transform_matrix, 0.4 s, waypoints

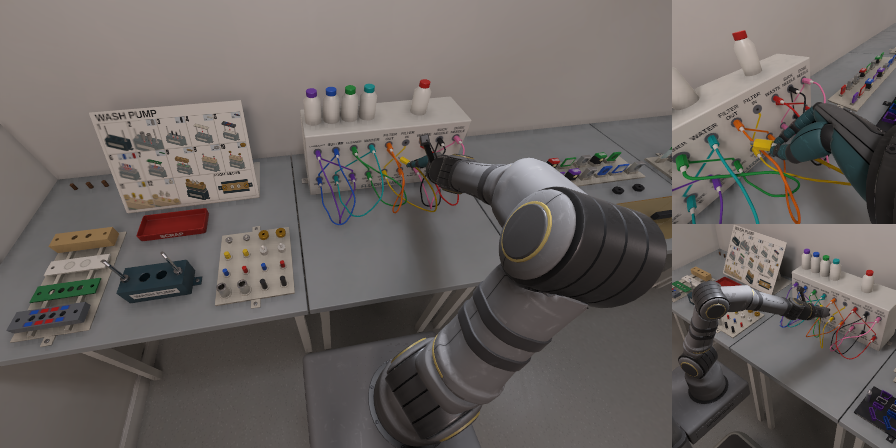R 558 -157 204, 65 47 -60, 48 -86 -15, 0, tips 13 32 105, 14 47 106, 5 37 55. Base. Head -10 51. Camera 15 145 675, 62 -11 -78, -17 -98 0
matrix: 0.586 0.484 0.650 0.558 0.197 -0.863 0.466 -0.157 0.786 -0.145 -0.601 0.204; gripper: 0.000; thumb: 0.013 0.032 0.105; index: 0.014 0.047 0.106; middle: 0.005 0.037 0.055
base: 0.000 0.000 0.000
head: -0.174 0.889

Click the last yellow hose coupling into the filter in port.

matrix: 0.616 0.343 0.709 0.581 0.099 -0.927 0.363 -0.172 0.781 -0.153 -0.605 0.218; thumb: 0.013 0.038 0.103; index: 0.015 0.040 0.104; middle: 0.005 0.037 0.056
